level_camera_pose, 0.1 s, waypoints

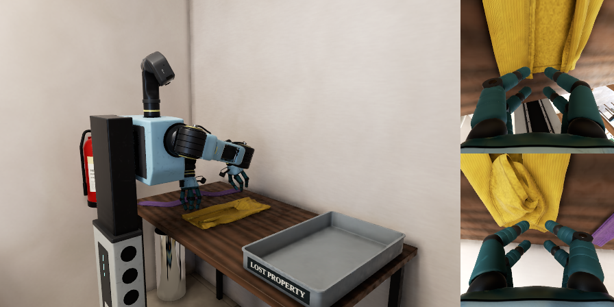R 56 462 1550, 34 93 13, -60 11 79, 23, tips 18 -19 131, 19 20 131, -19 19 131, -19 -19 131. L -174 496 1343, 10 95 -28, 64 -28 -71, 20, tips 18 18 131, 19 -18 131, -19 -18 131, -19 18 131. Base. Camera 562, 0 18 98, 100 0 0
R514615637534593513440511579023t500500500i500500500m500500500r500500500 L456624586510595472564472429020t500500500i500500500m500500500r500500500 B500500500

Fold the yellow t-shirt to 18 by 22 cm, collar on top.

R515613636532594515438508578023r500500499 L457621588509596474564474428021t500501500m500499500
